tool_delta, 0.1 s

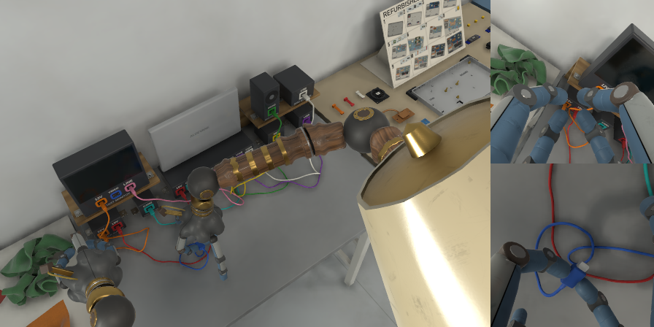R -190 1140 560, -16 98 -13, 77 20 61, 16, tips 0 -17 164, 117 0 176, 0 19 163, -117 0 176. L -451 936 460, -55 43 72, -10 -89 45, 25, tips 0 23 178, 22 0 179, 0 -22 179, -22 0 179. Base. Camera 1184, -4 80 60, 100 5 0

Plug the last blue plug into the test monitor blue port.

R492502494498504520486t500507495i500500500m500490494r500500500 L500500500500500500501t500500501i500500500m500500500r500500500 B500500500
